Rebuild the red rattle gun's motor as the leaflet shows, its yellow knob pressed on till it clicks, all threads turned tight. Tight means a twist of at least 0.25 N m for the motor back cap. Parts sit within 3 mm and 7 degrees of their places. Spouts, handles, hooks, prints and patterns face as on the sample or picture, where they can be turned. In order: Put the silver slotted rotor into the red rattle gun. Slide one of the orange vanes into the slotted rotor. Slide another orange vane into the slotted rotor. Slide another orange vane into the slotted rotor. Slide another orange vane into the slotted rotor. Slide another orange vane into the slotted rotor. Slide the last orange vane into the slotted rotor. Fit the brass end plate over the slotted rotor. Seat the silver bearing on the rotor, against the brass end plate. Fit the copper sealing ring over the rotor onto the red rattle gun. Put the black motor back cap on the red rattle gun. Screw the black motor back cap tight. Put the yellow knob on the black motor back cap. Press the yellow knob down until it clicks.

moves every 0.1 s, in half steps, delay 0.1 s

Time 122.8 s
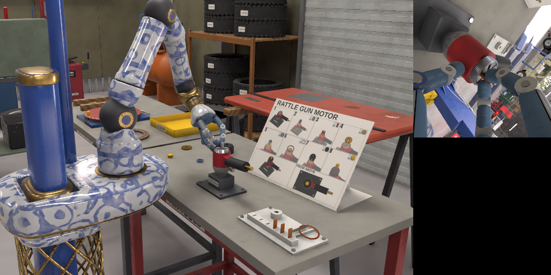C518 R511620619545565439536424446021t500467646i511507647m495507647e466514611

R500498500i499499500m499499500
Ri499500500m501500500
R500496500t500499500i501501500m499501500
Rt500498500i502501500
Rt500497500i503502500m498502500
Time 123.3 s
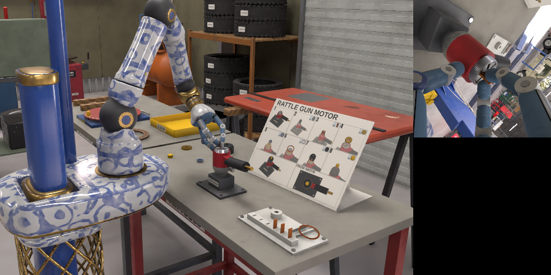C518 R511619619545565439536424446022t500466646i512507648m493507647e466514611

Rt500496500i503502500m497502500
Rt500492500i510506499m488505500
Ri515508499m484507499
R500498500t500497500m482508499
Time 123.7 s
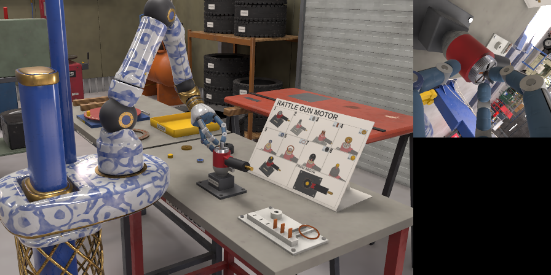C518 R511619619545565439536424446036t500460646i518511647m487510647e466514611

R498492501t500501500i508504500m488505500
R500484503t500503500
R498472504t500504500
R496468505t500504500
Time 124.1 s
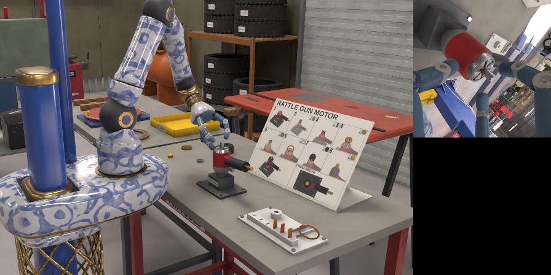C518 R511617620545565439536424446053t500460646i528516647m473516647e465513610

R498478504t500505500m499500500
Rt500505500
R502498499t500504500
hold
